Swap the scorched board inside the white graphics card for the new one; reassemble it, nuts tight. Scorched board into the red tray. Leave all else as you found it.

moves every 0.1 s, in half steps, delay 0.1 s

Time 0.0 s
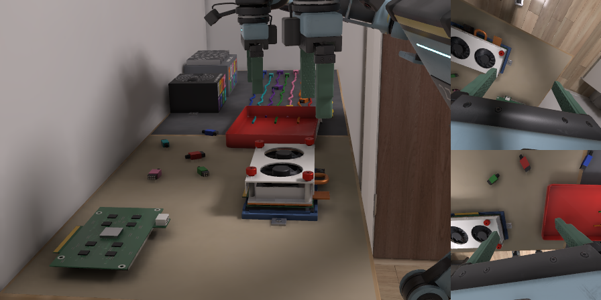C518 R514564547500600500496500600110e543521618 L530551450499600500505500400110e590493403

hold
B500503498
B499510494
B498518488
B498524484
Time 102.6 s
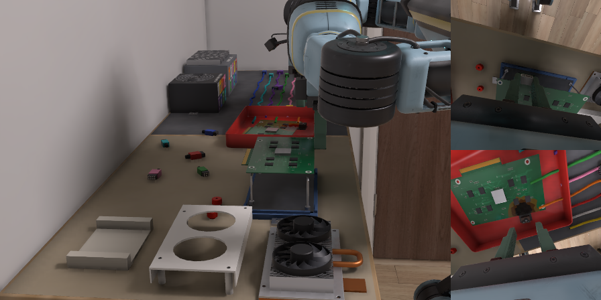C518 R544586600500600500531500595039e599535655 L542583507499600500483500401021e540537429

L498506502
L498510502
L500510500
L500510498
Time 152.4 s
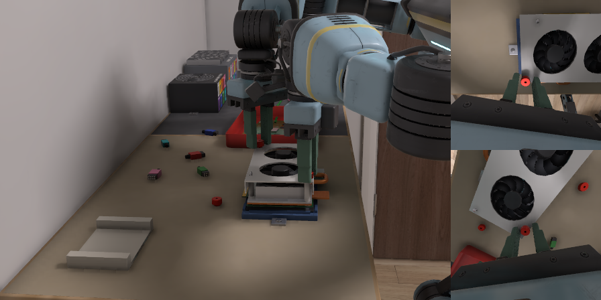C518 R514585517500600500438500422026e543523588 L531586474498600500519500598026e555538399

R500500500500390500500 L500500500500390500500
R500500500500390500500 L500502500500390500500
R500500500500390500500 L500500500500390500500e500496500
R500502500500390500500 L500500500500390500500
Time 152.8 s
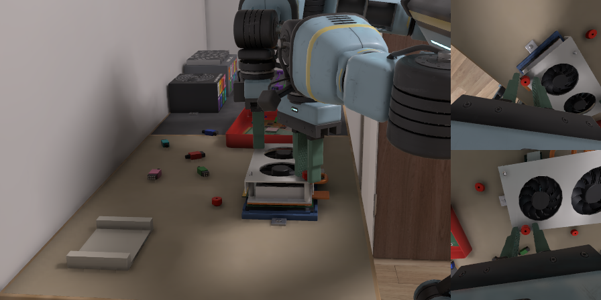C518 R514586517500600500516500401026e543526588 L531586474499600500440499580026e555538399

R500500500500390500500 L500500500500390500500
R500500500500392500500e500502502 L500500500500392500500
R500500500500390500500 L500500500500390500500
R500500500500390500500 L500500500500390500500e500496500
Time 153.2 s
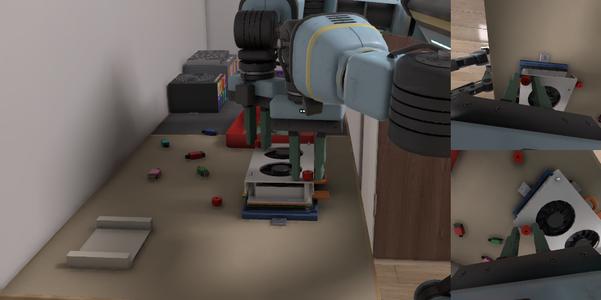C518 R514585517500600500578500437026e543527589 L531586474499600500402499519026e555538399

R500500500500390498500 L500500500500390500500
R500500500500390500500 L500500500500388500500
R500500500500390500500 L500500500500390500500e500498500
R500500500500390500500 L500500500500390500500
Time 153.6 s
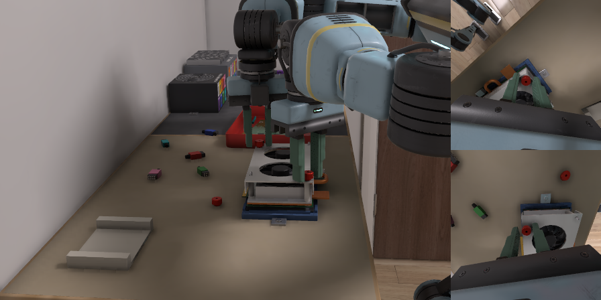C518 R514586517500600500597500526026e543529589 L531586474499600500427499432026e555537399

R500500498500390500500 L500500500500390500500
R500500500500390500500e500500498 L500500500500390500500e500494500
R500500500502390500500 L500500500500390500500
R500500500500390500500 L500498500500390500500
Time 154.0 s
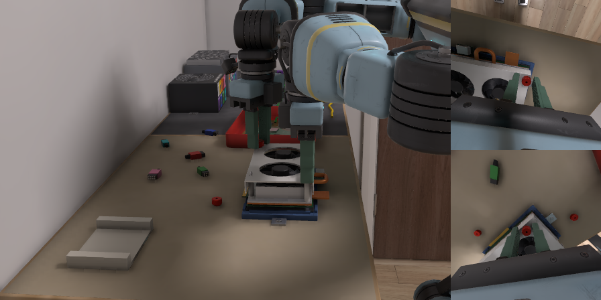C518 R514585517500600500546500589026e543530589 L531586474499600500502500400026e555537399

R502502500500390498500 L500500500500390500500
R500500502500390500500 L500500500500390500500e502494498
R500500500500390500500 L500500500500390500500
R500500500500390500500 L500500500500390500500
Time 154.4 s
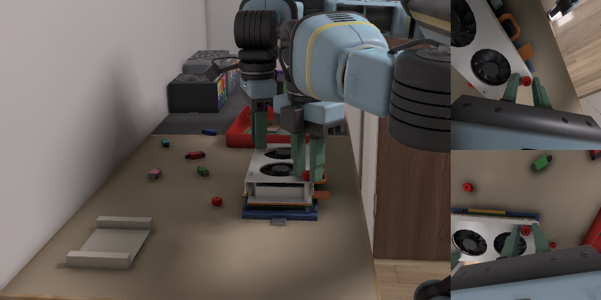C518 R514585517500600500464500593026e543531589 L531585474499600500575501434026e555536399

R500500498500398500500 L500502500500398500500
R500500500500438500500 L500500500500438500500
R500500500500478500500 L500500500500478500500
R500500500500496500500
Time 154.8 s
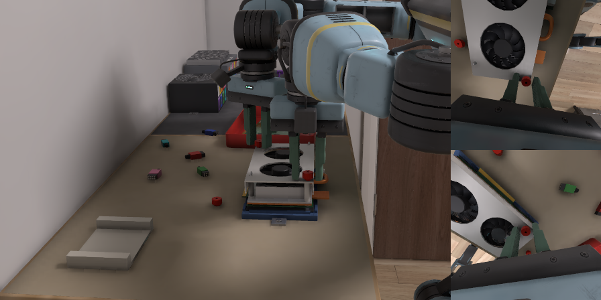C518 R514586517500600499424501565026e543532589 L531586474499600500598501478026e555537399

R500500500500500500483 L500500500500500500483
hold
hold
hold
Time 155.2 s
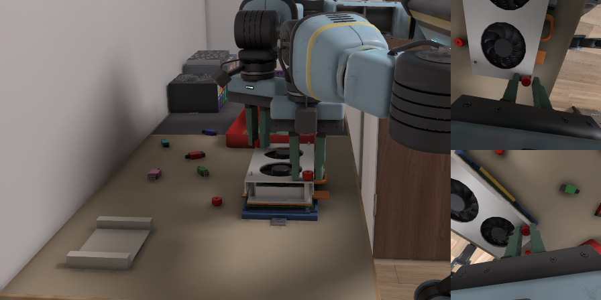C518 R514586516500600499424501565016e543532589 L531586474499600500598501478019e555537399

hold
hold
R498500500502508500500 L500500500500508500500
R498500500502546500500 L500500500500546500500e500494500
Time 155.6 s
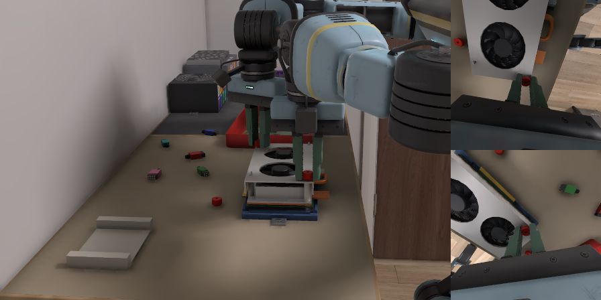C518 R514586517501600500426501567016e542532589 L531586474499600500597501476016e555537399

R498500500500588502500e500490498 L500500500500588500500
R500500500500608502500 L500500500500608500500
R500500500500610502500 L498500500500610500500
R500500500500610500500 L498500500500610500500e500498500
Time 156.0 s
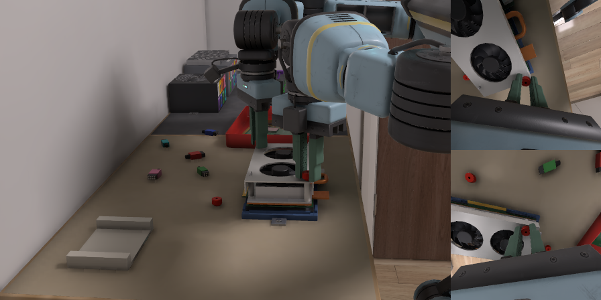C518 R514586517501600500480500598016e543531589 L531586474499600500563501423016e555537399

R500500500500610500500 L498500500500610502500
R500500500500610500500 L498500500500610500500
R500500498500610502500 L498500500500610500500e500500500
R500500498500610502500 L498500502500610500500
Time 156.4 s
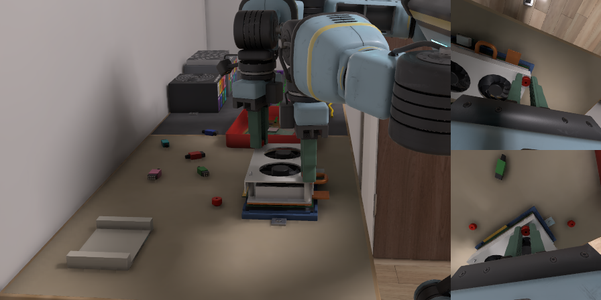C518 R514586517501600500560500580016e543530589 L531586474499600500485500401016e555537399

R500500498500610500500e502488502 L498500502500610500500
R500500498498610500500 L498500502500610500500
R500500498500610500500 L498500502500610500500e498498502
R498500498500610500500 L498500502502610500500
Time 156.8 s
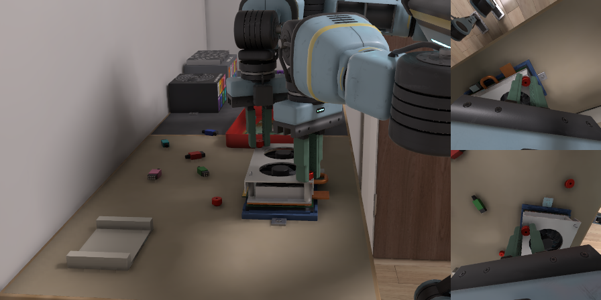C518 R514586517501600500599499510016e543529589 L531586474499600500417499444016e555537399

R498500498500610502500 L499500504502610500500
R498500498498610502500 L499500504500610500500e497500505
R498500498498610502500e502486502 L501500504500612500500
R498500498500610502500 L501500504502610500500
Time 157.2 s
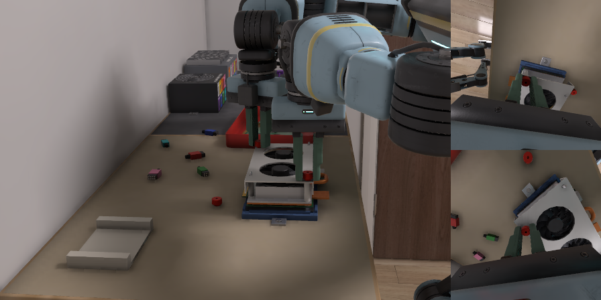C518 R514586517501600500567499426016e543527589 L531586474498600499406499535016e555537399

R498500498500612502500 L501500504502610498500
R498500498500610502500 L501500504500610498500
R498500498500610502500 L500500502500612500500e500500498
R498500500500610502500e500490498 L500500502502610500500
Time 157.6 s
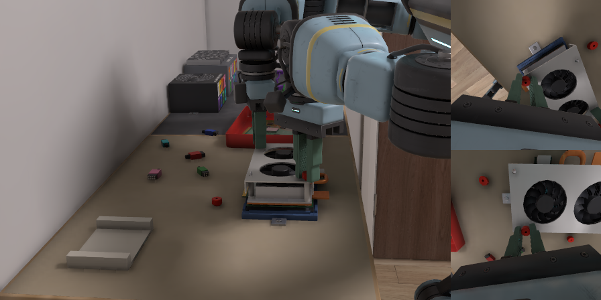C518 R514586517501600500500500400016e543525588 L531586474498600500453500588016e555538399

R498500500500610502500 L500500502500610500500
R498500500500610502500 L500500502500610500500
R498500500500610502500e504484497 L500500502500610500500e500500500
R498500500500610500500 L500500502500610498500
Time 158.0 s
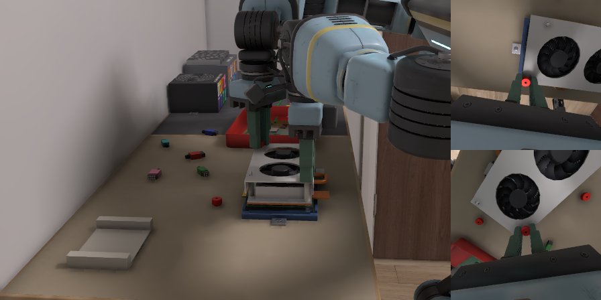C518 R514586517500600500419500441016e543523588 L531586474498600500544501590016e555538399

R498500500500602500500 L500500500500602498500
R498500500500564500500 L500500500500564500500
R498500500500522500500 L500500500500522500500
hold
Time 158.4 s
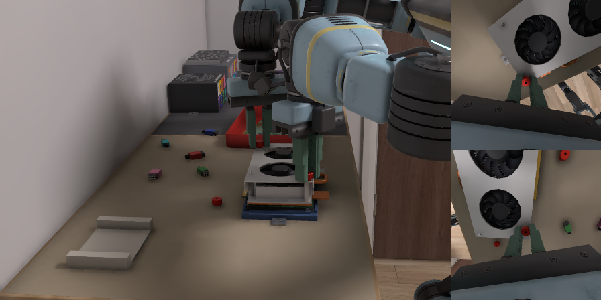C518 R514586517501600500401501487016e544521587 L531586474499600500581501558016e555539400

hold
R498500500500500500510 L500500500500500500510
hold
hold
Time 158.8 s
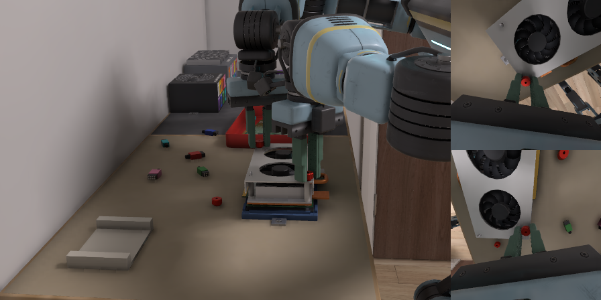C518 R514586517501600500401501487026e544521587 L531586474498600500582501558026e555539400

hold
R500500500500492500500 L500500500500492500500
R500500500500454500500 L500500500500454500500e500492500
R500500500500412500500 L500500500500412500500
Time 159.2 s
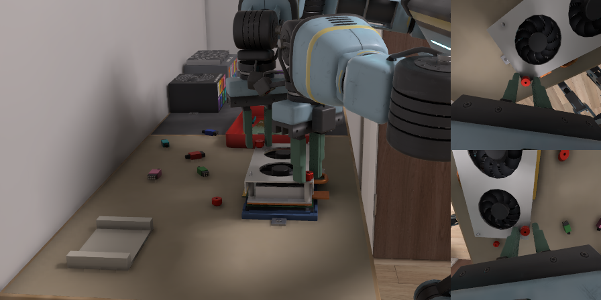C518 R514586516501600500404501472026e544522587 L531586474499600500572501569026e555538400

R500500502500394500500 L500500500500394500500
R500500500500390500500 L500500500500390500500
R500500500500388500500 L500500500500390500500e500496500
R500500500500390500500e498504500 L500500500500390500500
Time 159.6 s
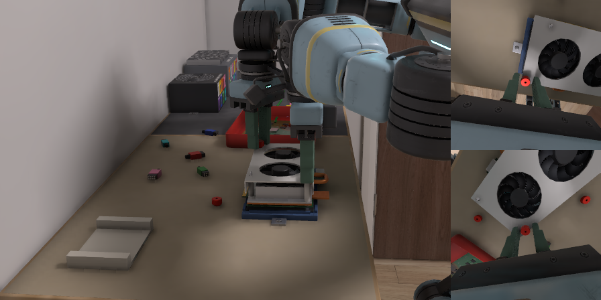C518 R514586517500600500455500411026e543525588 L531586474499600500498500600026e555538400

R500500500500390500500 L500500500500390500500
R500500500500392500500 L500500500500390500500
R500502500500390498500 L500500500500390500500
R500500500500390500500 L500500500500390500500e502496498
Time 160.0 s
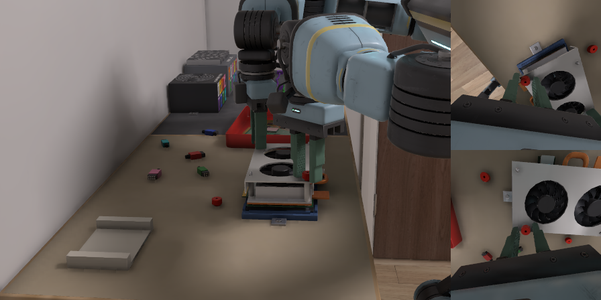C518 R514586517500600500526500403026e543526588 L531586474499600500432499573026e555538399

R500500500500390500500 L500500500500390500500
R500500500500390500500 L500500500500390500500
R500500500500390500500 L500500500500390500500
R500500500500390500500 L500500500500390500500e500494500
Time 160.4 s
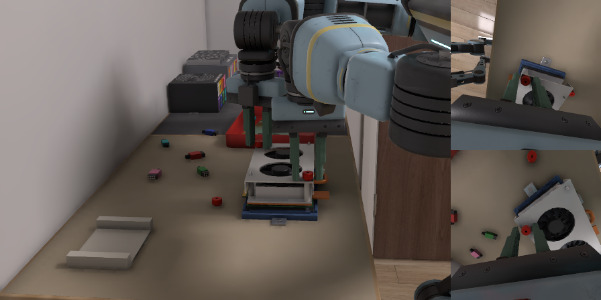C518 R514586517500600500589500455026e543528588 L531586474499600500400499498026e555538399

R500500500500390498500 L500500500500390500500
R500500500500390498500e500498498 L500500500500390500500
R500500500500390500500 L500500500500390500500
R500500500500390500500 L500500500500390500500
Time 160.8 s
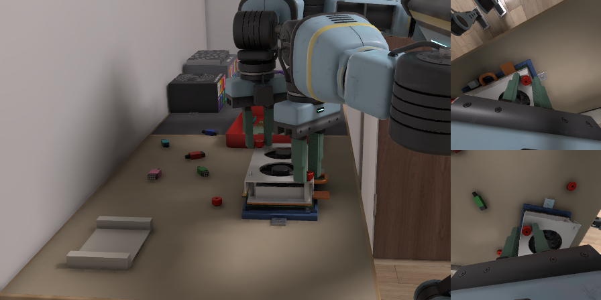C518 R514586517500600500589500546026e543529589 L531586474498600500443499418026e555537399

R500500500500390500500 L500500500500390500500e500498500
R500500500500390500500 L500500500500390500500
R500500500500390500500 L500500500500392500500
R500500500500390500500 L500500500500390500500e500492500
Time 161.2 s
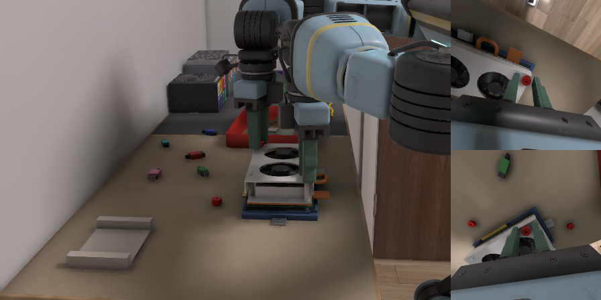C518 R514586517500600500525500597026e543530589 L531586474498600500522500403026e555537399

R500500500500392500500 L500500500500390500500
R500500500500392500500 L500500500500390500500
R500500500502390500500 L500500500500390500500
R500500500502396500500 L500500500500398500500
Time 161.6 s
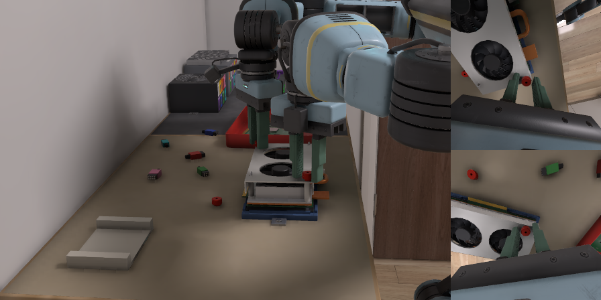C518 R514586517500600500455500589026e543531589 L531586474499600500582501442026e555537399

R500500498500436500500 L500500500500436500500
R500500500500478500500
hold
R500500500500500500483 L500500500500500500483
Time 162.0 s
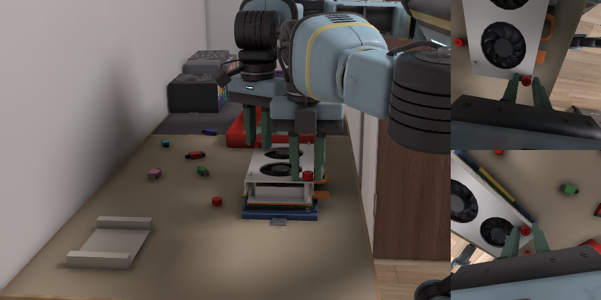C518 R514586517500600500424500565026e543532589 L531586474499600500597501478026e555537400

hold
hold
hold
R500500500500508500500 L500500500500508502500e502492498
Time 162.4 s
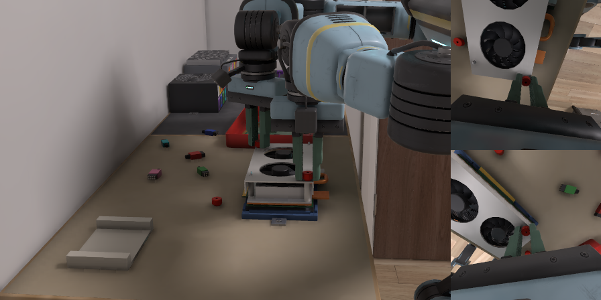C518 R514586516500600500424500565016e543532589 L531586474499600500598501478016e555537400

R500500500500546500500 L500500500500546502500e502494498
R500500500500588500500e500492498 L500500500500588500500
R500500500500608500500 L498500500500608500500
R500500500500610500500 L498500500500610500500e500500500
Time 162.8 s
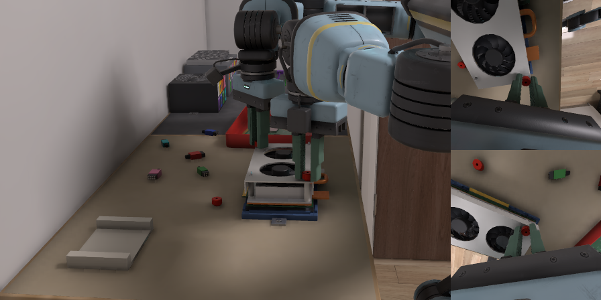C518 R514586517500600500470500595016e543531589 L531586474498600500571501430016e555537399

R500500500500608500500 L498500500500608500500
R500500500500610500500 L498500500500610500500
R500500500500610500500 L498500500500610500500e500498500
R500500498500610502500 L498500502500610500500
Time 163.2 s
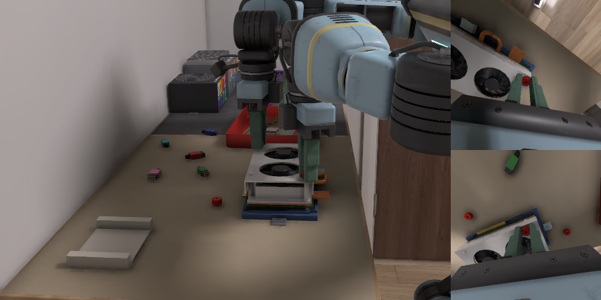C518 R514586517501600500551500586016e543531589 L531586474498600500496500400016e555537399

R500500498500610502500e499490496 L498500502500610500500
R500500498500610500500 L498500502500610500500e498500502
R500500498498610500500 L498500502500610500500
R500500498500610502500 L498500502500610500500
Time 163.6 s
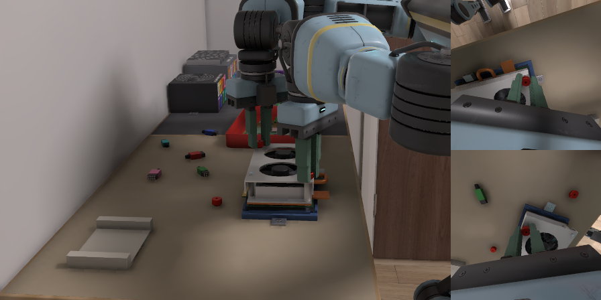C518 R514586517501600500595499530016e543529589 L531586474498600500430499428016e555537399

R500500498500610502500 L498500502500610500500e498500502
R498500498498610502500 L498500502500612500500
R498500498498610502500 L498500502500612500500
R498500498500612502500 L498500502500610500500e498498502
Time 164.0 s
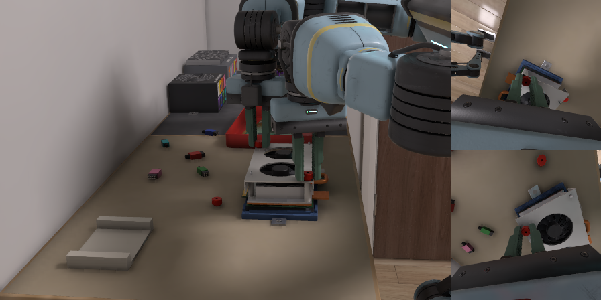C518 R514586517501600500587500450016e543528589 L531586474499600500400499504016e555538399

R498500498500612500500e502488500 L500500502500610500500
R498500498500612502500 L500500502502612500500
R498500498500610502500 L500500502502612500500
R500500500500610500500 L500500502500610500500e498500502
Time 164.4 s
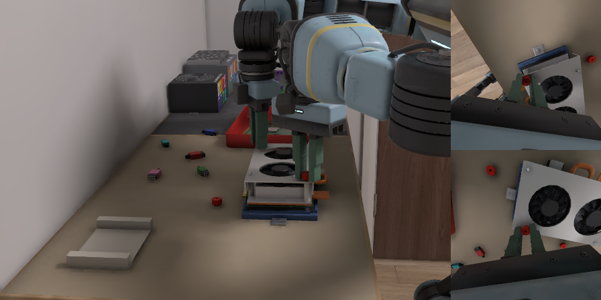C518 R514586517500600500511500401016e543526588 L531586474499600500444499583016e555538399

R500500500500612500500 L498500502500610500500
R500500500500612500500 L498500502500612500500
R500500498500612500500e502484498 L498500502500614500500e498498502
R500500498500612502500 L500500502500612500500
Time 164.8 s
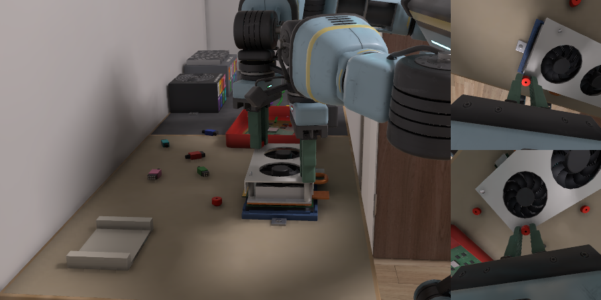C518 R514586517501600500441500419016e543525588 L531586474499600500514501599016e555538400

R498500498500612502500 L500500502502612500500
R498500498498604500500 L500500502502604500500e502500498
R498496500498564500500 L500498502500564500500
R498494500500524500500 L500496500
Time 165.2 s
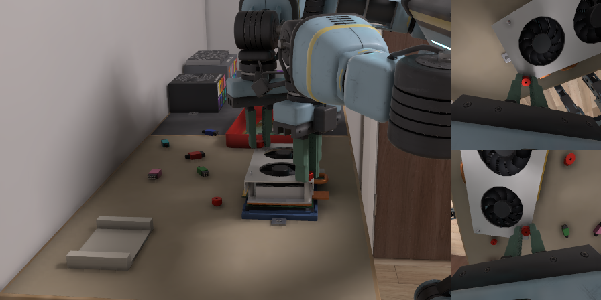C518 R514586516501600500401500484016e544521588 L531586474498600500580501560016e555538399

R498494500 L500494500500506500500
hold
R498494500500502502500
hold
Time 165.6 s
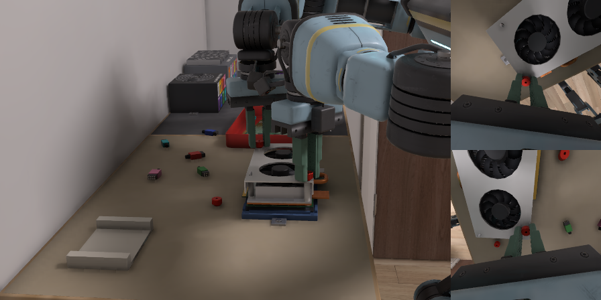C518 R514586516501600500401501486016e544521588 L531586474499600500581501558016e555538399

hold
R498494500500500500517 L502496500500500500517
hold
hold
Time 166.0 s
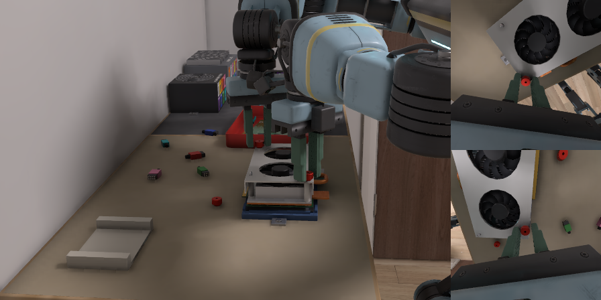C518 R514585516501600500401501487030e544521587 L531585474499600500581501558029e555538399

hold
R500500500 L500500500
R500488500 L500488500
R502476502500494500500 L496476501500494500500
R514472510500466500500 L483470507500462500500
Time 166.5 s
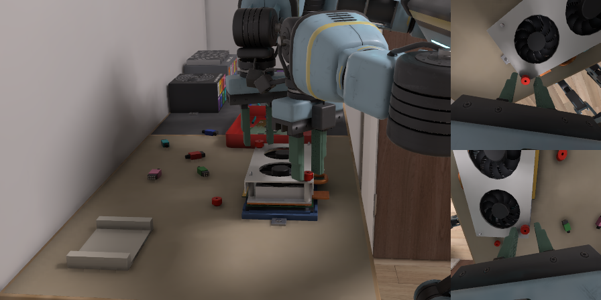C518 R514583517501600500401501486033e544520588 L531583474499600500581501559033e555536400

R525474521500434500500 L464470515500428500500
R539484535500418500500 L439482525500412500500e475484536
R553494545500416500500 L418496532500408500500e469488549
R562500552500416500500 L408498536500408500500e465492562
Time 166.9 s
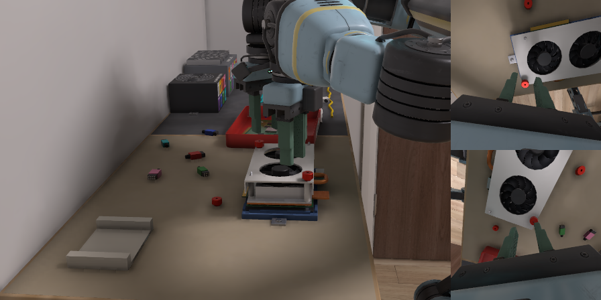C518 R521579522500600500420500441033e546519597 L521579478499600500539501592033e549534408

R564502553500416500500 L406500538500410500500e464494570
R562512550500416498500 L408506536498410502500
R553520543502416498500e517512548 L416512532498408502500
R535534529502416498500 L437530525500408502500
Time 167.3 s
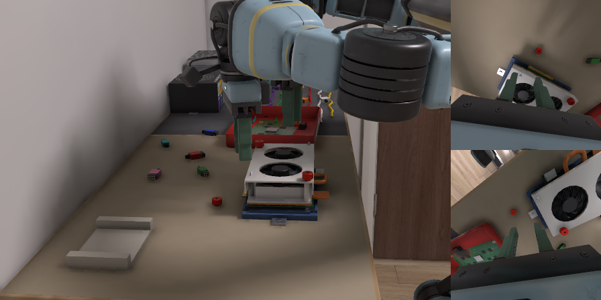C518 R534580533500600500471500404033e551521610 L501579486499600499471501596033e542533423

R518544516500418500500 L462548516500410502500
R509542505500416500500 L480552505500410502500
R502532502500422500500 L494540501500416502500e498516502
R500518500500452498500 L500520500500448500500
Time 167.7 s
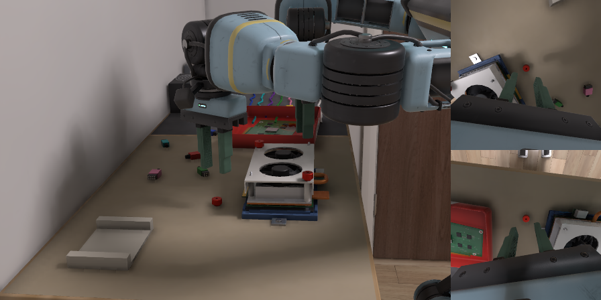C518 R538589536500600500534500406033e551527613 L493588489499600500417499556033e541538427

L500506500500482500500
L500500500
hold
R500504500 L500504500
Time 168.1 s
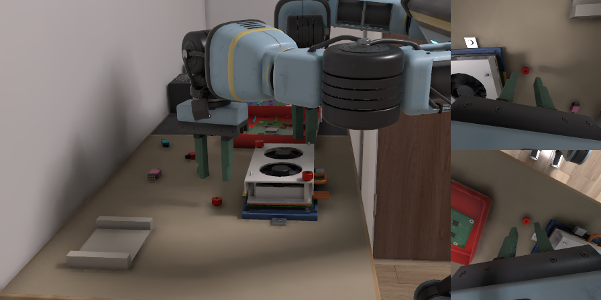C518 R538590536501600500547499411033e551528613 L493590489499600500409499542033e541538427

R500524500 L500524500
R502544498e495518493 L502546500
R502550498e495520493 L502552500
R500542500500500502500 L500544500
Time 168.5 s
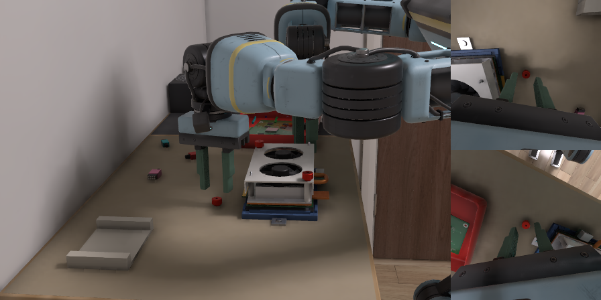C518 R538597536501600500546499411033e550530612 L494597489499600500410499543033e541541427

R500528500 L498526500
R500514500 L500514500
hold
R500502500
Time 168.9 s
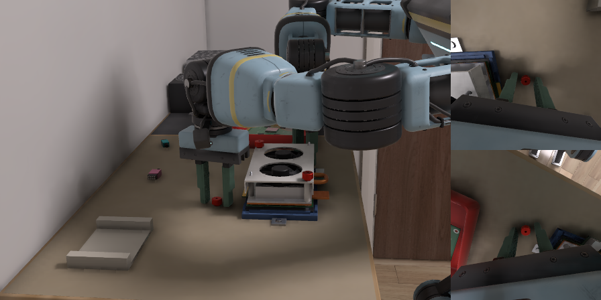C518 R538602536500600500546500411033e550534612 L493602490499600500410499543033e541544427

R500500500500500500476 L500500500500500500476
R500500500
hold
hold
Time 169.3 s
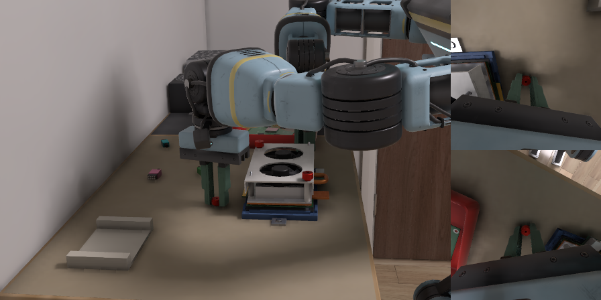C518 R538602536500600500546500411017e550534612 L493602489499600500410499543016e541544427

hold
hold
R500482500 L500484500
R500464500500494500500 L500464500500494500500
R500450500500460500500 L500450500500464500500e500472500
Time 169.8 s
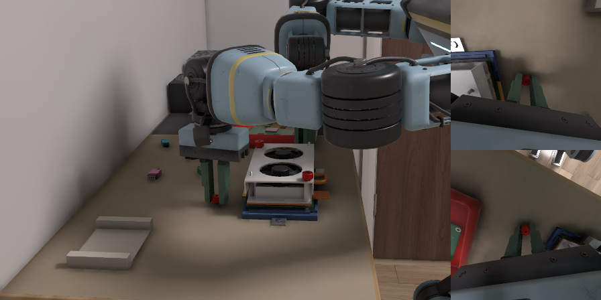C518 R538599536500600500547500412016e550533612 L493599489499600500409499542016e541544427

R502444500500424500500 L500444500500432500500e500468500
R500430498502408500500 L502432500500420500500e498464502
R501420490502406498500 L508424497500418500500e500464498
R499430464500406498500 L526430486500418500500e507468479
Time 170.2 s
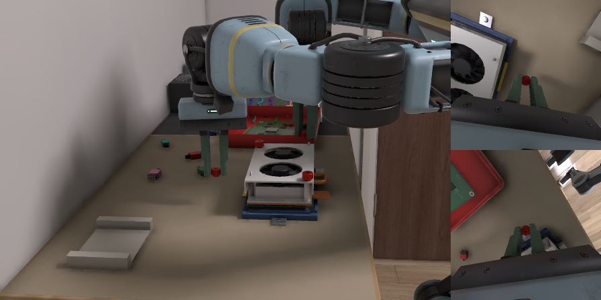C518 R538585536500600500587500450016e551526612 L494586489499600500400499494016e541537427

R499454439500404500500 L547450477500418500500e514478460
R498478432500404500500 L556474472500418500500e521490446
R499496436500406500500 L553496474500416500500e518500455
R499510454500408500500 L540510482500416498500e515506465
